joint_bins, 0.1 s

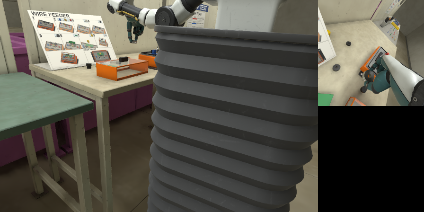R joints 48 13 57 -28 -97 75, 571 -453 1000, 0 0 -100, 1 -100 0, 20, tips 15 22 124, 16 70 125, 7 44 63, -10 42 56, -22 42 51. Torso joints 417. Base. Camera -67 516 1089, 39 -84 -38, -89 -45 6

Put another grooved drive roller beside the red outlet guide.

128 128 128 127 128 128 14 129 128 128 128 128 128 128 129 128 128 128 128 128 128 128 128 125 112 122
